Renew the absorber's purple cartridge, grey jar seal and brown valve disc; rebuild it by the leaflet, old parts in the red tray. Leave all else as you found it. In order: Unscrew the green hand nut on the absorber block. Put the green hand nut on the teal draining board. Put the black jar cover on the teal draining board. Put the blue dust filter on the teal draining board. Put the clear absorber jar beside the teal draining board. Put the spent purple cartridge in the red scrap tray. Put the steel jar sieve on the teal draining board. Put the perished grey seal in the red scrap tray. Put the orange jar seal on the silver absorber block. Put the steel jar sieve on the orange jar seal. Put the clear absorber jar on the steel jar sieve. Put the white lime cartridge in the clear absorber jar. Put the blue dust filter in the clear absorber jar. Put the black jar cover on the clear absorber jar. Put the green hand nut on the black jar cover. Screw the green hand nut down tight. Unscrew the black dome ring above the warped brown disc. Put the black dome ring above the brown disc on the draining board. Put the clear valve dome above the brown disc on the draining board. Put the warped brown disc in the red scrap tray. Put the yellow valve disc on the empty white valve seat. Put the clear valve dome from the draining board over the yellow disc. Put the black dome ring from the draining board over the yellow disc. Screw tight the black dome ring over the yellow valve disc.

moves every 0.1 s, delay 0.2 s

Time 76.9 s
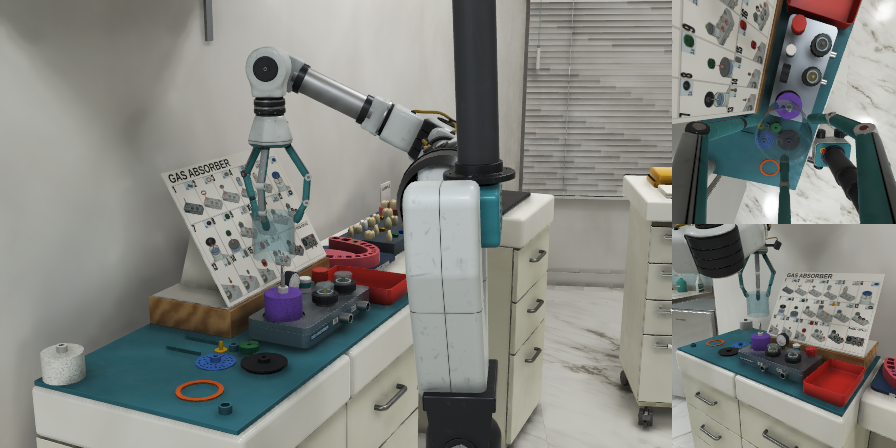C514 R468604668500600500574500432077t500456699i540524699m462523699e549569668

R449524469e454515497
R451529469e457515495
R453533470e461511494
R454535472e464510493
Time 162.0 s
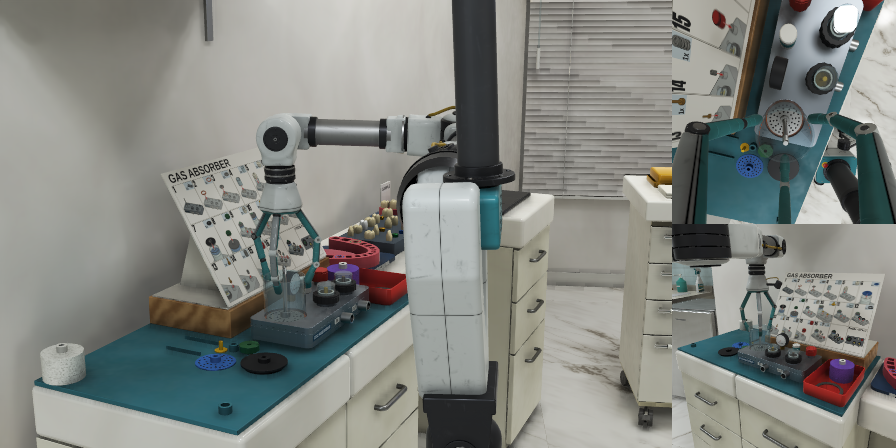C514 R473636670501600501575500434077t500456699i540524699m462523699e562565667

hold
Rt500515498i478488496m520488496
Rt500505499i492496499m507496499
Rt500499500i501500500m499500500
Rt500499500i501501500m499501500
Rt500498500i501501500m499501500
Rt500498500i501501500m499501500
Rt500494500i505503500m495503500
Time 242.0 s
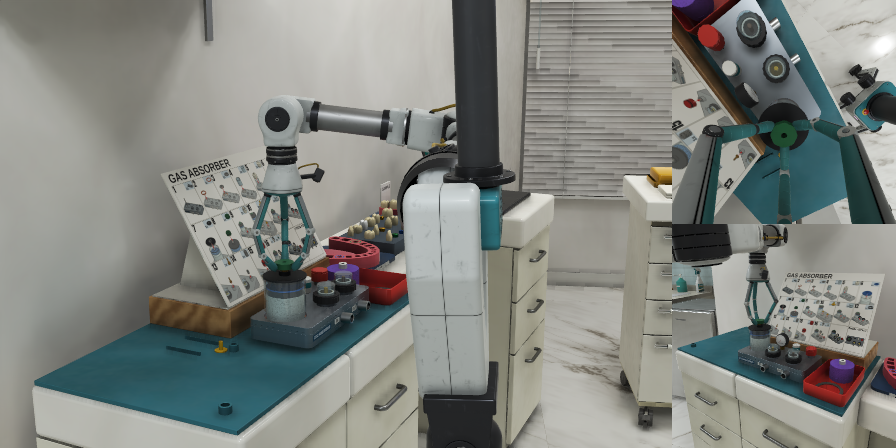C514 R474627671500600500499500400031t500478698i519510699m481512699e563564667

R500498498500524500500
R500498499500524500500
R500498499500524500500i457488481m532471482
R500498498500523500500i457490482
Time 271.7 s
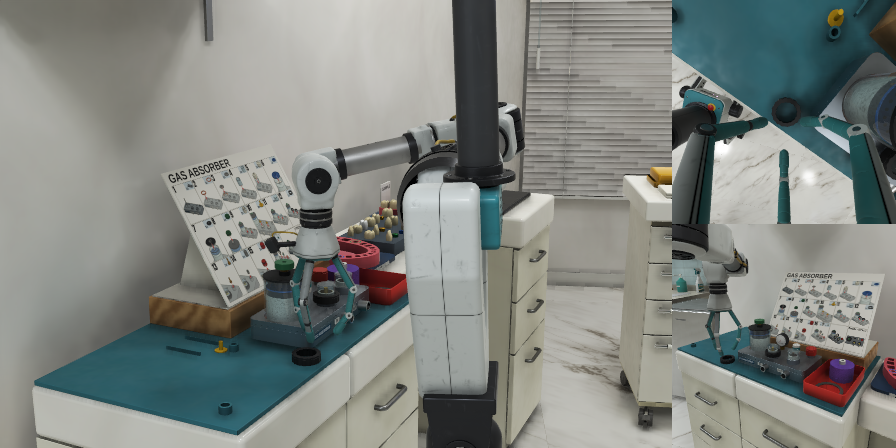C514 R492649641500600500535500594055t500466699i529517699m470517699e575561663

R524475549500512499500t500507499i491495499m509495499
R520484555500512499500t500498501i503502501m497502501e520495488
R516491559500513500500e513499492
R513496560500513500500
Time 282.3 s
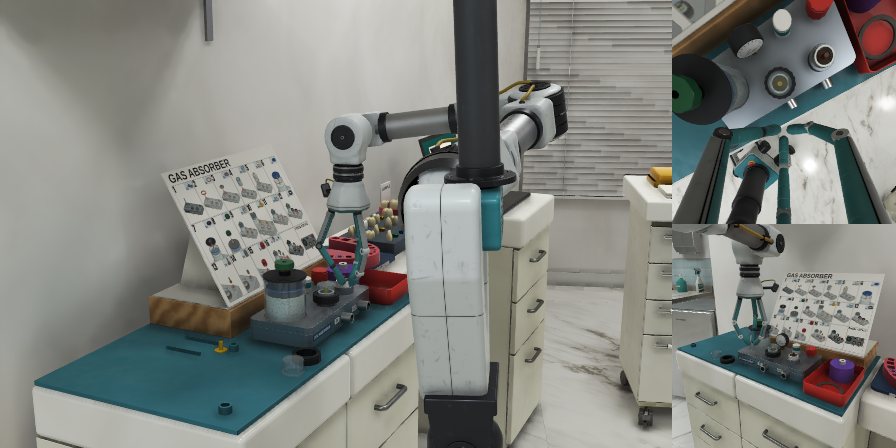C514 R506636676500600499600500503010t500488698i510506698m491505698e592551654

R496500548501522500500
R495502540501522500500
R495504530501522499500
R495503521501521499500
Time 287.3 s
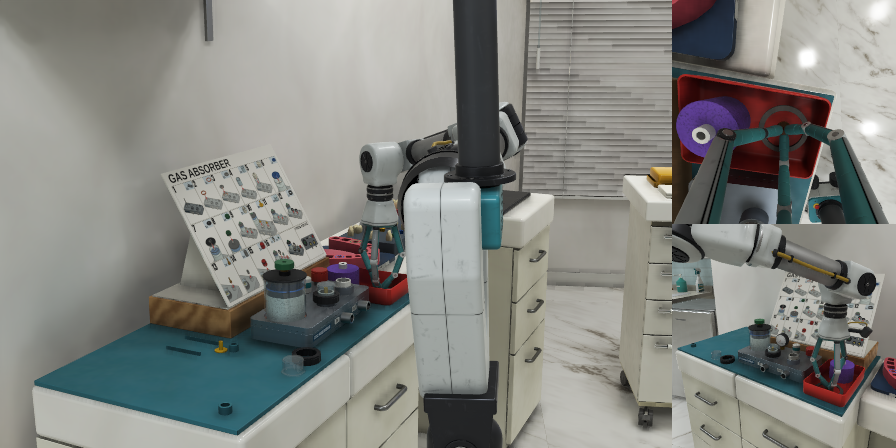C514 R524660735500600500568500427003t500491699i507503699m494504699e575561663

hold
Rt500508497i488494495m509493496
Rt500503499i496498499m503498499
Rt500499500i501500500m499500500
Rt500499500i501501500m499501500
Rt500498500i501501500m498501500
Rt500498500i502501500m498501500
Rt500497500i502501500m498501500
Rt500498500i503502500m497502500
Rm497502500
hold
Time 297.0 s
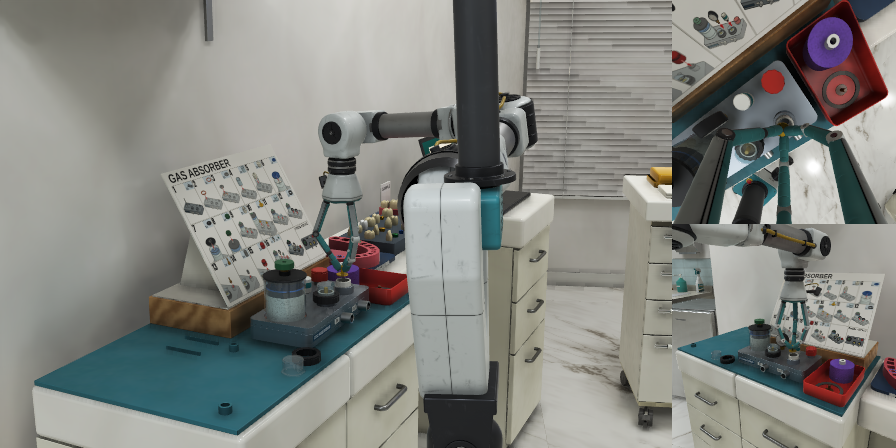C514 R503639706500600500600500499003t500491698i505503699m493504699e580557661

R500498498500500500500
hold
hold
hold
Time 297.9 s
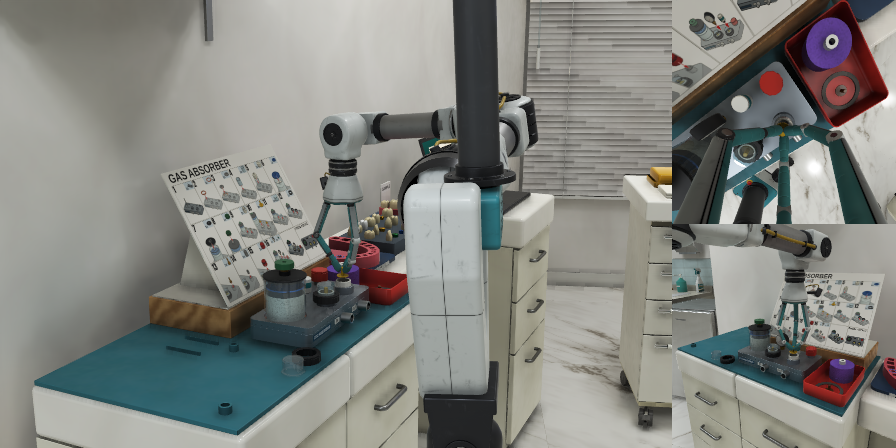C514 R503640707500600500600500498003t500491698i505503699m493504699e581557661

R501505498
R501505498
R501505498
R501505499
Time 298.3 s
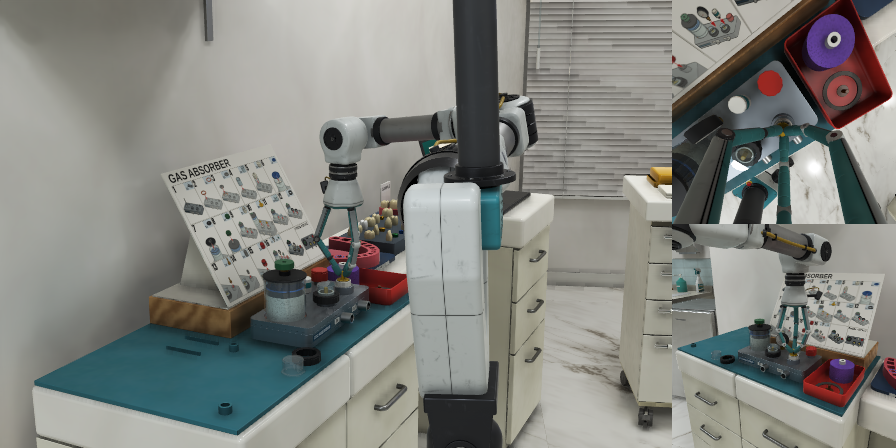C514 R503642707500600500600500498003t500491698i505503699m493504699e580557661

R501504499
hold
hold
hold
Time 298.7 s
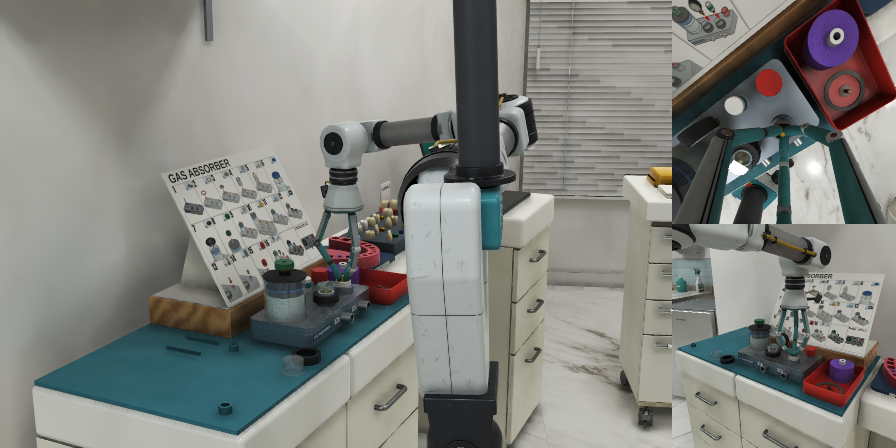C514 R504645707500600500600500498003t500491698i505503699m493504699e580557661

Rt500506498i493495497m507495497
Rt500501500i499499500m501499500
Rt500499500i501500500m499500500
Rt500499500i501501500m499501500
Rt500498500i502501500m498501500
Rt500498500i502501500m498502500
Rt500498500i503502500m497502500
Rt500497500
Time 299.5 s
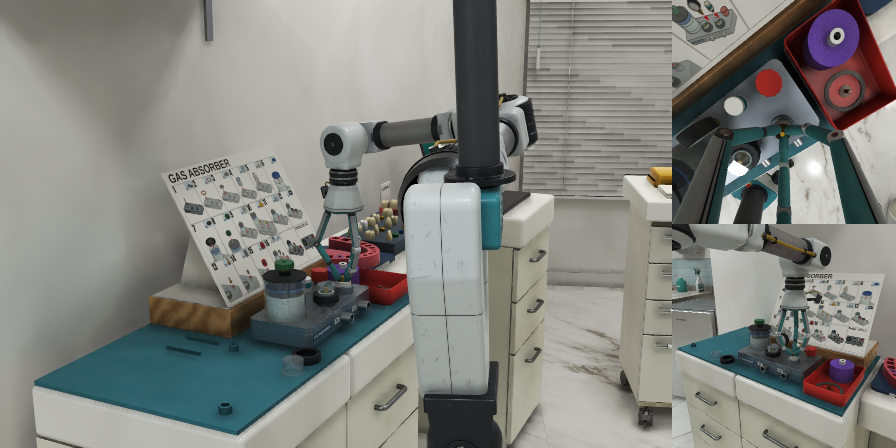C514 R504645707500600500600500498006t500489699i506504699m492505699e580557661

hold
Ri503502501m497502501
hold
Rt500497500i503502501m497502501
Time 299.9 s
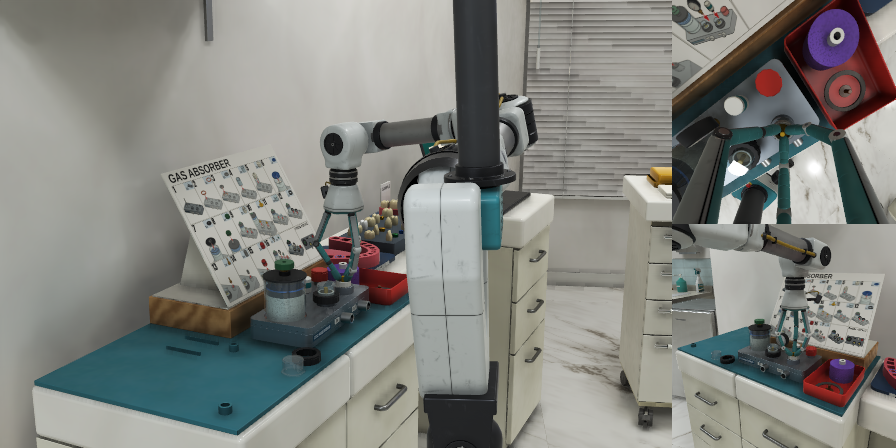C514 R504645707500600500600500498009t500487698i508505699m490506698e580557661

hold
Rt500497501
Ri503502501m497503501
Rt500498502i505503501m496502501
R501496499t500499501i500500499m502499500
R501490499t500503499i494497497m508496498
R501480496500498500500t500504498i493496497m508495497
R504469490500494500500t500499501i505503502m495502501
R506461480500489500500t500492502i511506503m489506502e512496494
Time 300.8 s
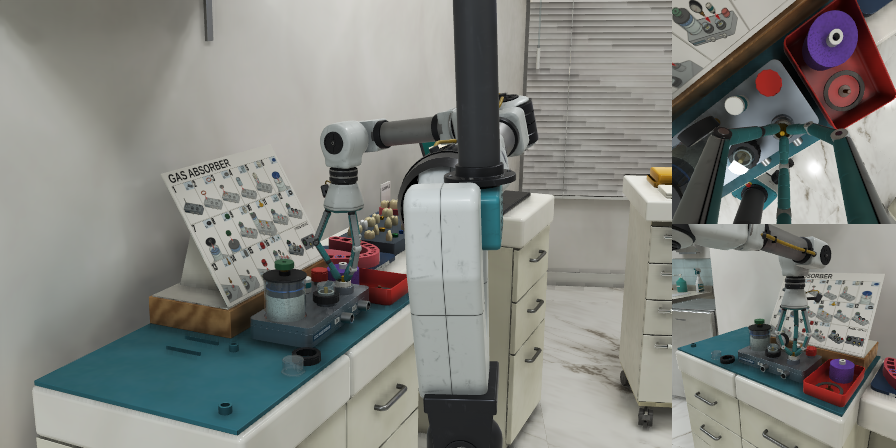C514 R504644707500600500600500498008t500487698i508505698m492505698e580557661

R506459467500487500500t500487502i515509503m485509503
R503463455499486500500t500484501i515509501m485509501
R497474446499486500500t500487500i512507500m488508500
R492486440499485500500t500492500
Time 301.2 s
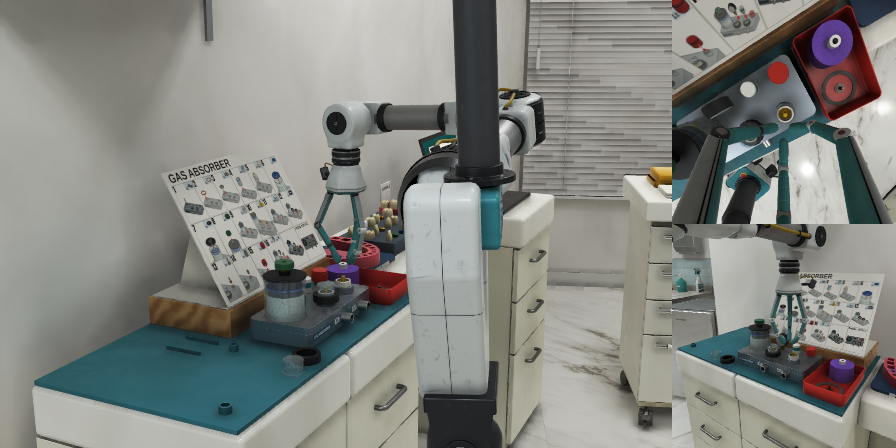C514 R505632701500600500600500509024t500481699i516509699m484508699e585555659

R487498438499485500500e504501498
R484506438499486500500e497505502
R482512440499486500500e492506505
R480517441499486500500e487507508
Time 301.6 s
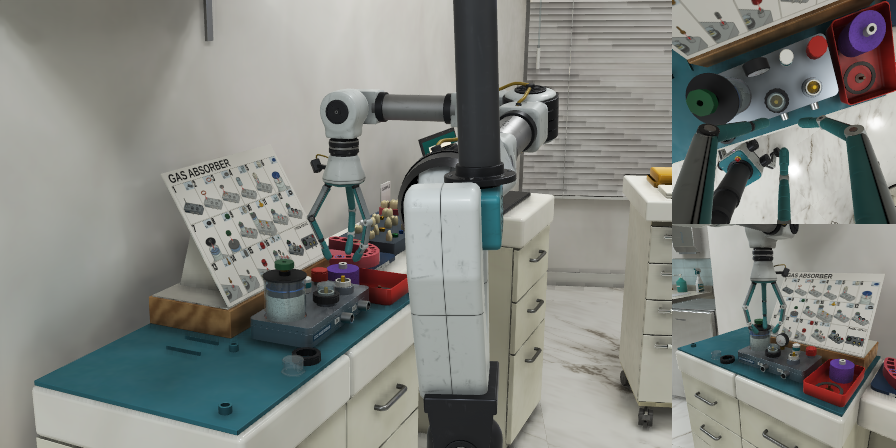C514 R503626681500600500596500527051t500468700i527516700m473516699e590553656

R479520442499486500500
R479523444500486500500
R478525445500486500500
R477527447499485500500
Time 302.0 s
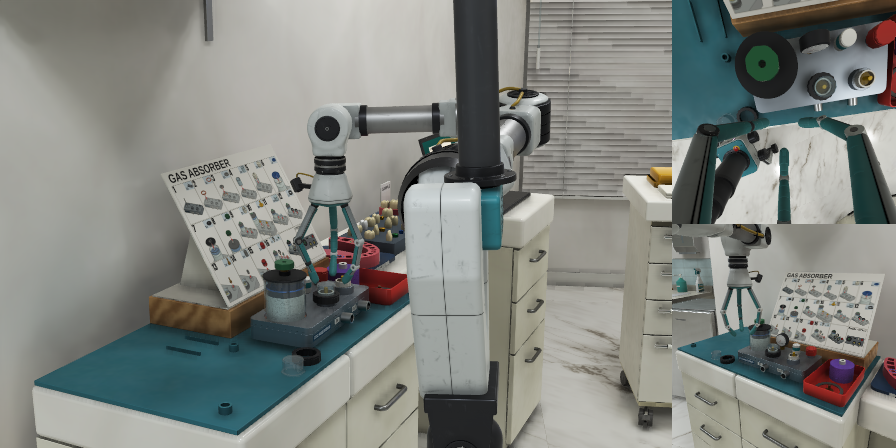C514 R496632659500600500590500544051t500468700i528516700m472516699e585555659

R476527450499485500500
R477527455499486500500
R479524461500486500500
R482520468500486500500
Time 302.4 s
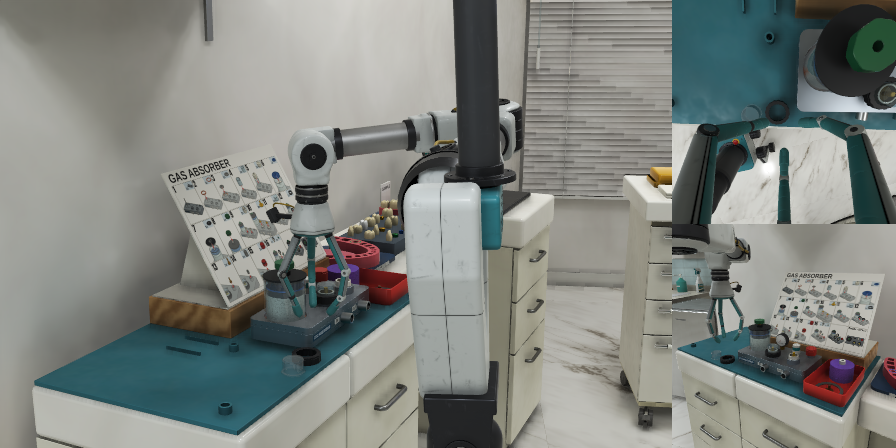C514 R488641641500600500580500559051t500468700i528516700m472516699e573560664

R486515476500486501500
R490511484499488501500
R495505491500492501500
hold
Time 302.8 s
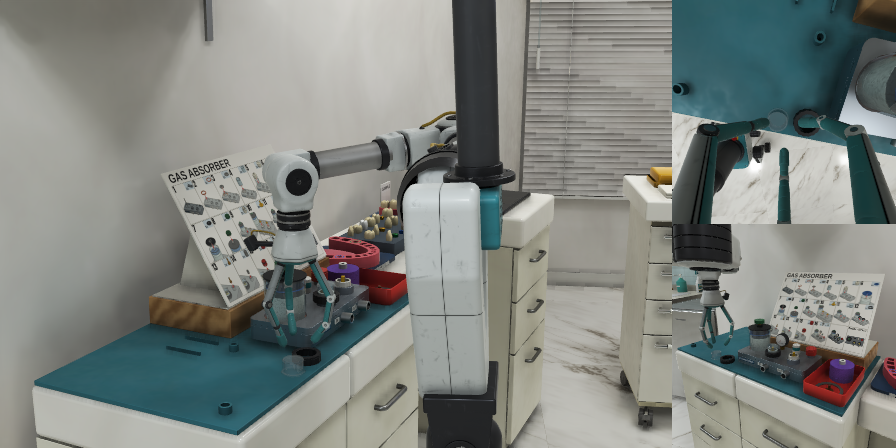C514 R481650629501600500569499573051t500468700i528516699m472516699e560567668

R500499498500499500500
hold
hold
hold
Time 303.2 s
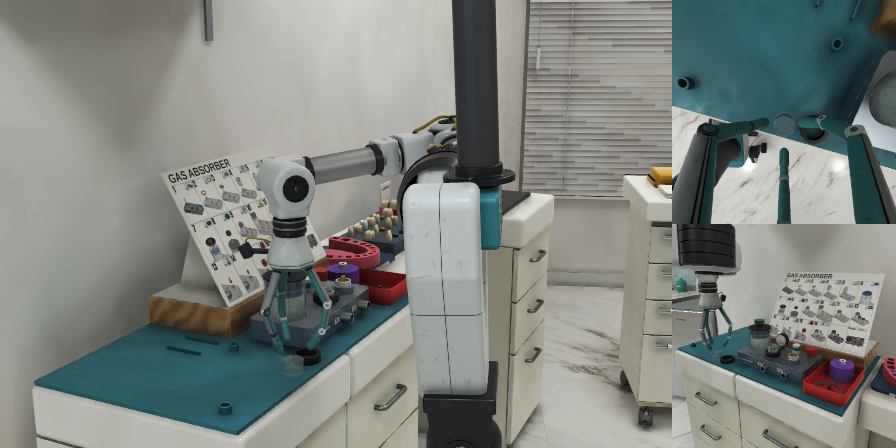C514 R480651627500600500564500577051t500468700i528516699m472516699e557568668

hold
R501506499
R501513499
R501518499
R500518499t500503500i498499500m502499500
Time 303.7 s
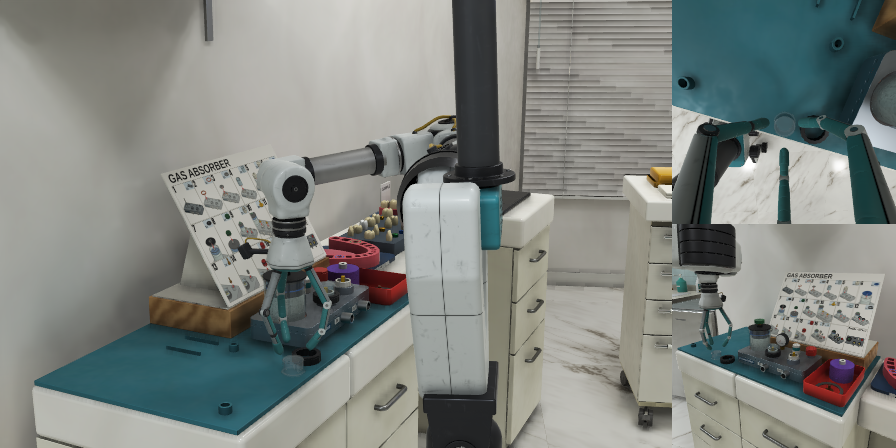C514 R480652627500600500564500577051t500468700i528516699m472516699e557569668

R501515499t500505500i496498500m504498500
R501511498t500505500
R501506499t500505500i496498500m504498500
Rt500505500i496497500m503497500
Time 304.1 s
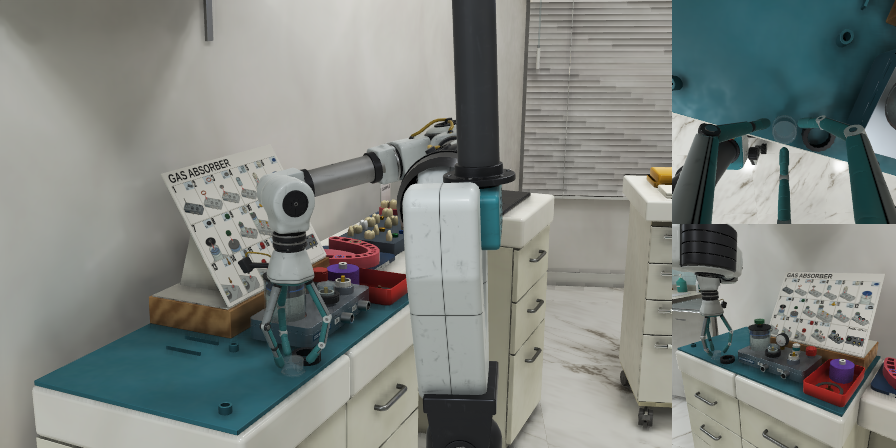C514 R480659627500600500564500577047t500471700i526515699m474515699e556570668

Rt500505500i496497500m503497500
Rt500505500i496497500m503498500
Rt500502500i498499500m501500500
Rt500506498i493496498m507496498
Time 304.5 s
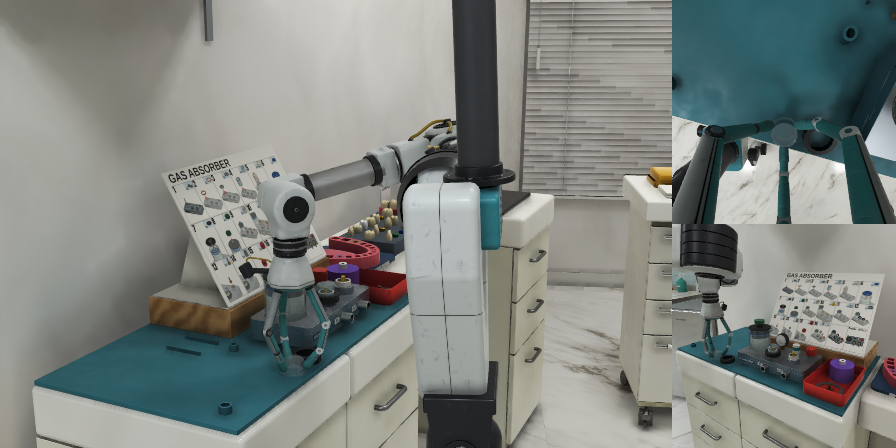C514 R480660627500600500564500577036t500477700i521512700m478513699e556570668

Rt500510496i487493495m512493496
Rt500511496i485491494m514491495
Ri486491495
Rm514492496
R501498498
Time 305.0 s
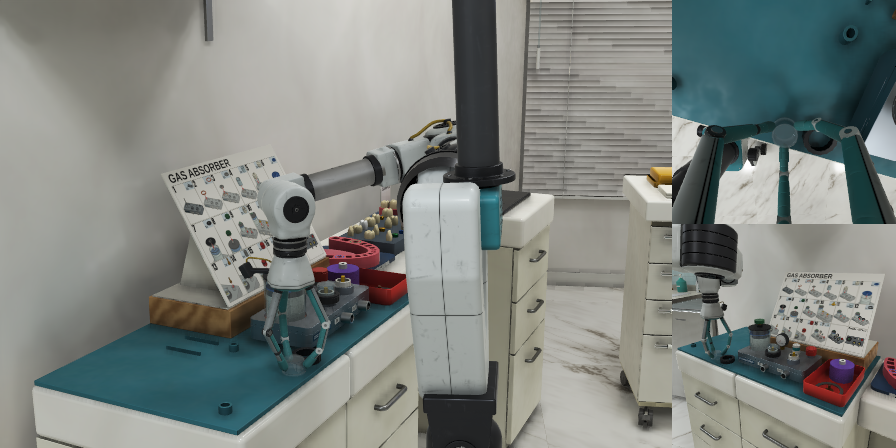C514 R480660627500600500564500577033t500479699i520512699m479512699e556570668

R501493498
R501487499
R505475502500501500500
R511465506500503500500
R518457513500505500500
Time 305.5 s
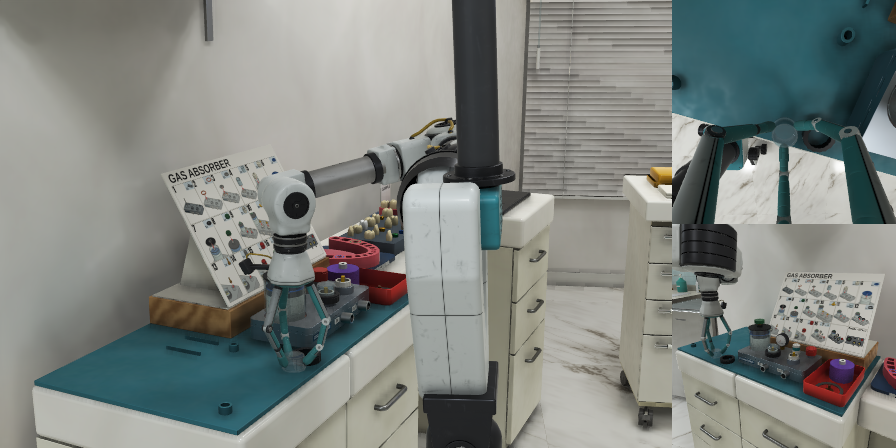C514 R480658627500600500564500577033t500479699i520512699m479512699e557570668

R522453521500505500500e542480490
R524455531500505500500
R524460540500505500500
R524467547500505499500
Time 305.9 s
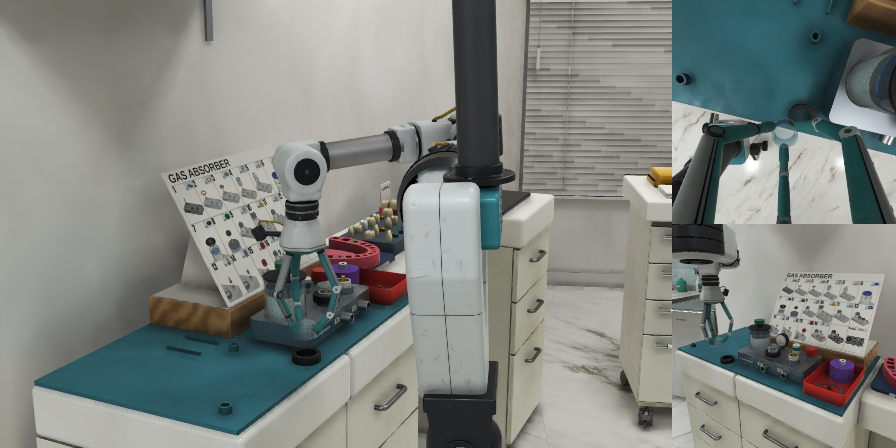C514 R486643633500600500568500574033t500479699i520512699m479512699e566563666

R522473552500504499500
R521480555500504499500
R519485558501505500500
R517491559501505500500e516495491
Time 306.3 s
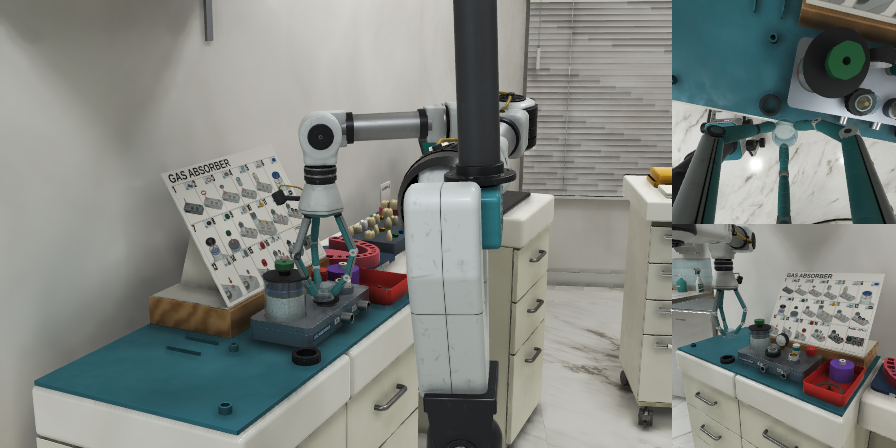C514 R494632650500600499572500570033t500479699i520512699m479512699e581557661

R516495560501505500500e508499495
R514500560501505500500e503501498
R513504560501505500500e499502501
R511508559501505500500i486492496m515493496
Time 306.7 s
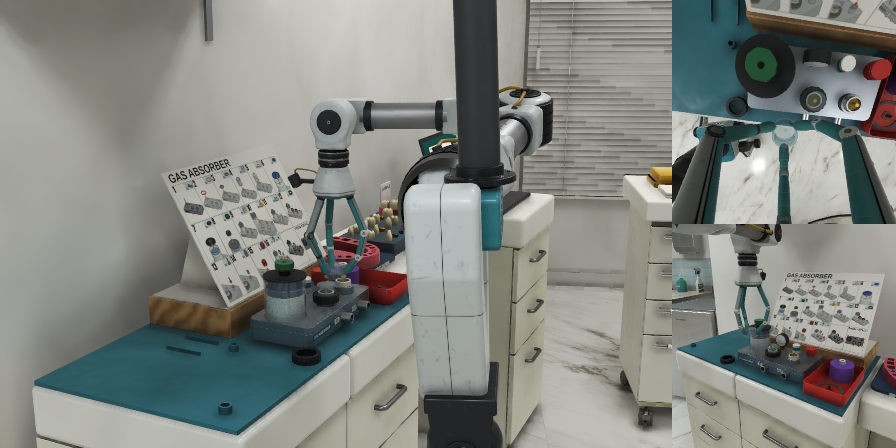C514 R499629672500600499576501565033t500479699i520512699m479512699e587555657

R508511556501504500500
R505514549501504500500
R503514540501505500500
R501512530501505500500
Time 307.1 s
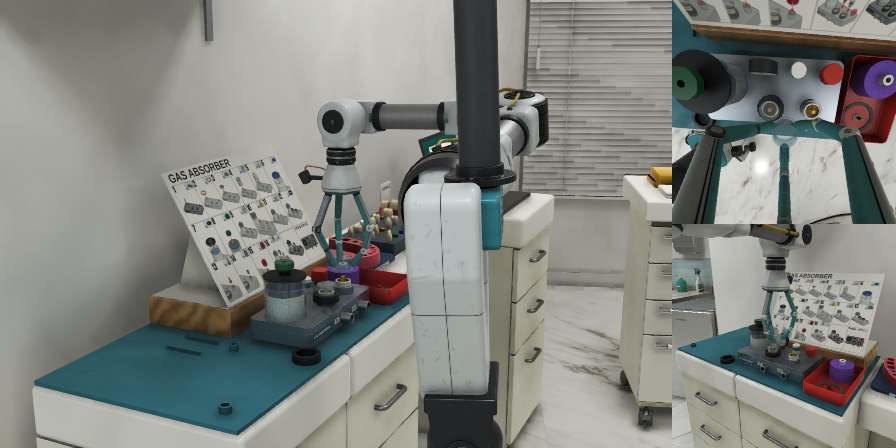C514 R503632694500600499580501561033t500479699i521512699m479513699e586555658

R500510521501505500500
R500506512
hold
hold
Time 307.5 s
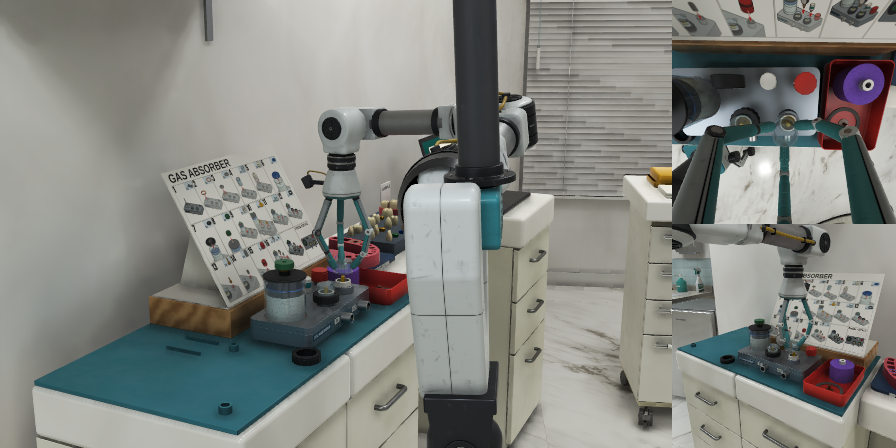C514 R503637705500600499583501556033t500479699i521512699m479513699e581557661

hold
R501498498501500500500
Rt500509498i485493495m514492495
hold
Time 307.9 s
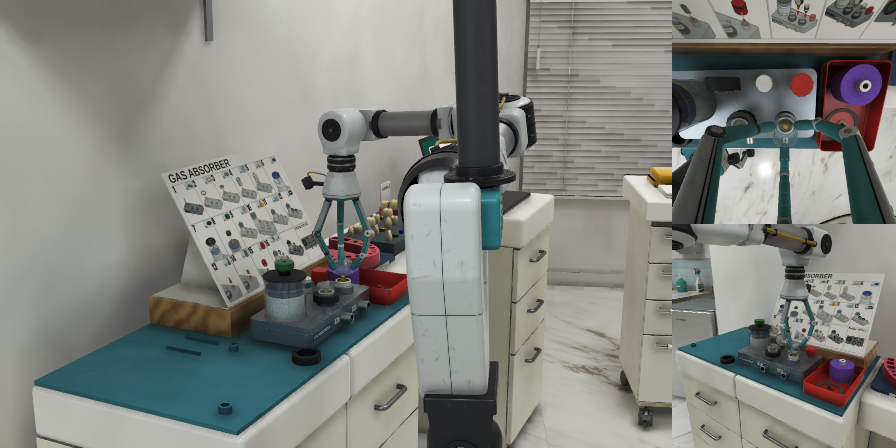C514 R503638706500600499583500555033t500479699i521512699m479513699e580557661

hold
R500500499t500507498i487494496m512493496
R500502499t500506499i489495497m510495497
R500504499
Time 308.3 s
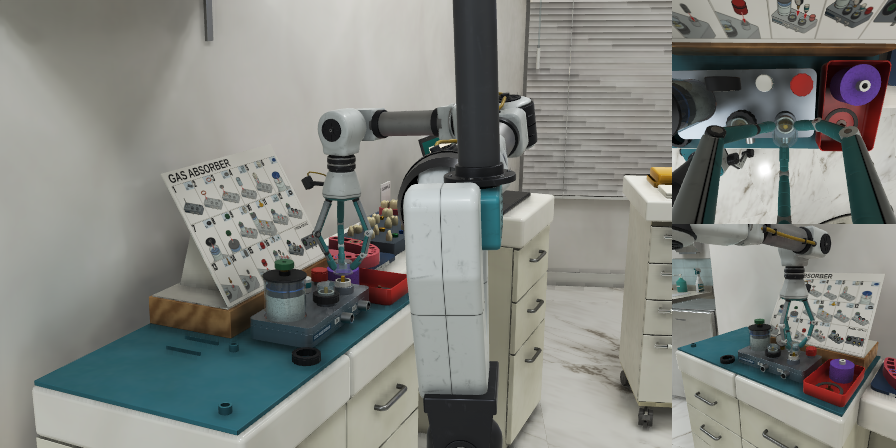C514 R503638706500600500583500555033t500478699i520512699m479512699e580557661

R501505499t500506499
R501505498i490495497
R501505498
R501505498
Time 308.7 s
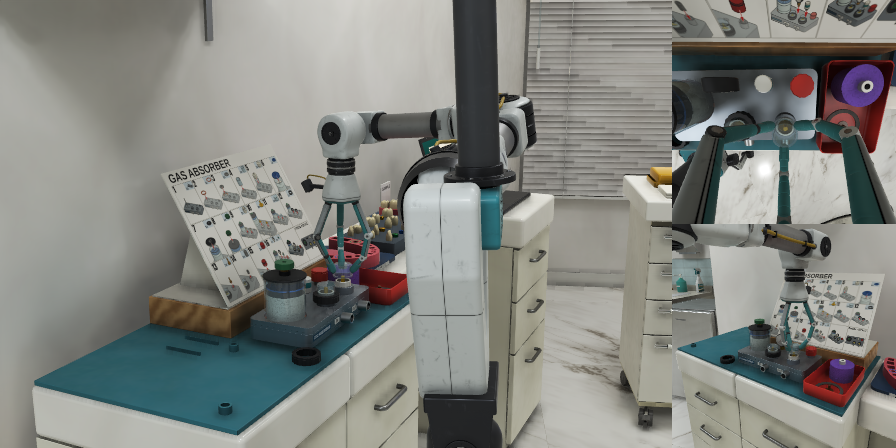C514 R503640706500600500583500555034t500478699i520512699m479512699e580557661

R501505499
R501505499
R501505499
R501506498
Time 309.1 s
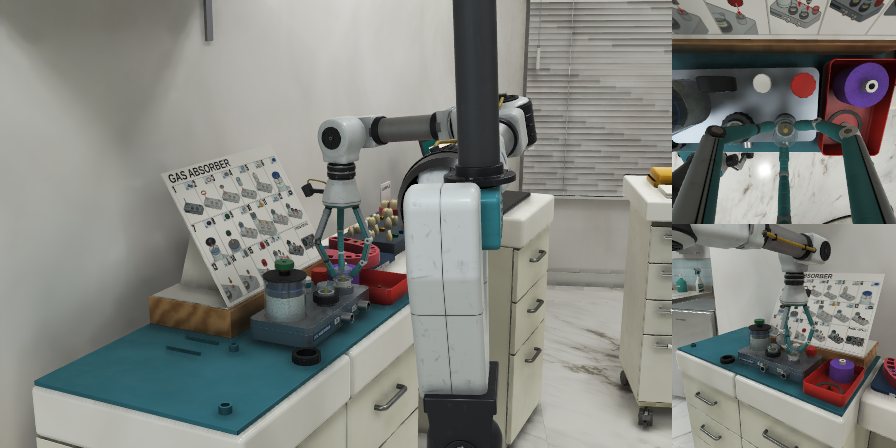C514 R503642706500600500583500555034t500478699i520512699m479512699e580558661

R501506498
hold
hold
hold
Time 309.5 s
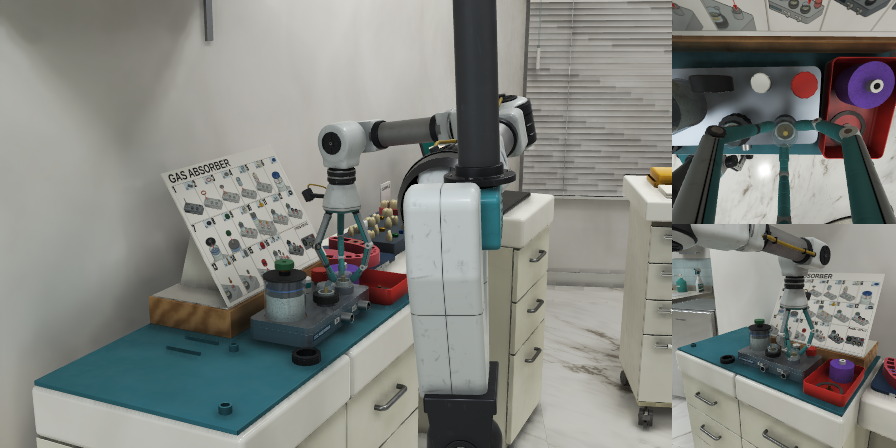C514 R503645706500600500583500555034t500478699i520512699m479512699e580558661

Rt500503499i495497499m505498499
Rt500499500i500500501m499500500
Ri501501500
Rt500498500i501501500m499501500
Rt500498500i502501499m498501500
Rt500497500i503502500m497502500
Rt500494500i504502500m496502500
Rm498501500
hold
